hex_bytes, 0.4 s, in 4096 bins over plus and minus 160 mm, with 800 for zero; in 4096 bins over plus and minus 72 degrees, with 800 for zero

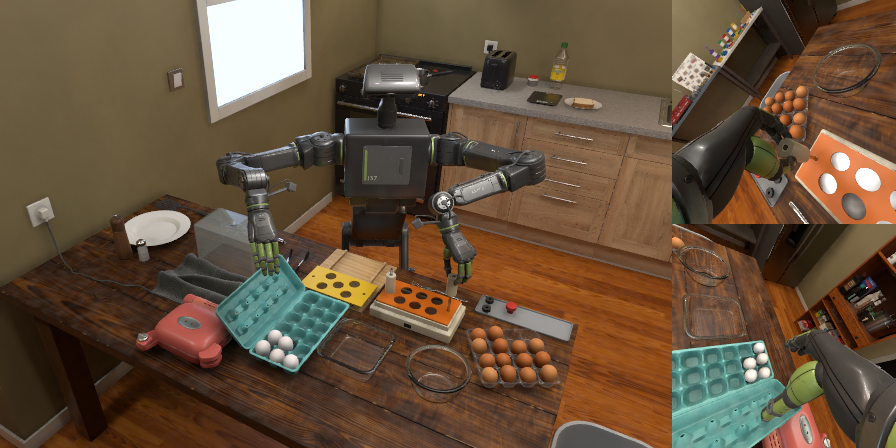R -178 854 1224, 1 100 0, 29 0 -96, 96, tips 15 -12 123, 21 106 124, 4 106 125, -13 107 122, -28 104 102. L 353 948 1265, 1 100 0, -52 0 85, 23, tips 15 -27 124, 24 -66 125, 6 -63 125, -10 -43 56, -22 -42 51. Base. Camera 1910, 0 52 86, 100 -1 0

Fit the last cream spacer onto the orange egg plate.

8008008008008008000008008008008008008008008008008008008008008008008108089127F4807800EBC800800800800800800800800800800800800800800800800800800
